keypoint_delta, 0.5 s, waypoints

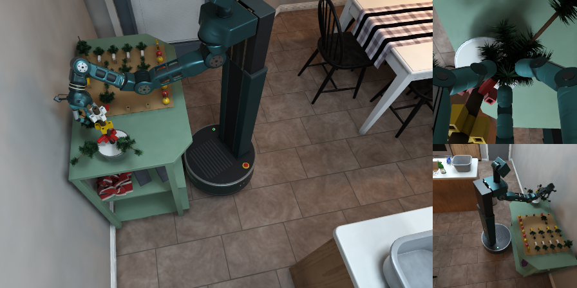R -539 1034 777, 7 99 -13, 48 8 88, 26, tips 0 -20 153, 19 11 152, -19 11 152. Base. Camera 2048, 2 85 53, 100 -2 0

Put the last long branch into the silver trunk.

R499489502498499495503500504t500497500i502501500m498501500 B500500500
